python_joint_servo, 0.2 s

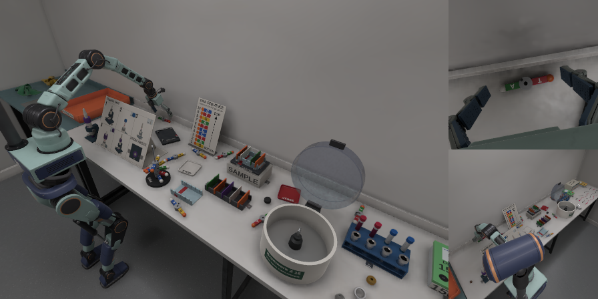R joints -12 57 -11 75 17 26 -11, 738 67 868, 39 3 -92, 9 -100 1, 138. Torso joints 388. Base. Camera -270 -1189 1687, 66 47 -58, 59 -81 2
arm.servo_j([-0.211, 0.992, -0.184, 1.318, 0.289, 0.452, -0.185])
arm.gripper.move(0.138)
torso.move(0.388)
base.move(0.000, 0.000, 0.000)

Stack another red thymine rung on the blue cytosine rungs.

arm.servo_j([-0.214, 1.019, -0.190, 1.295, 0.293, 0.449, -0.170])
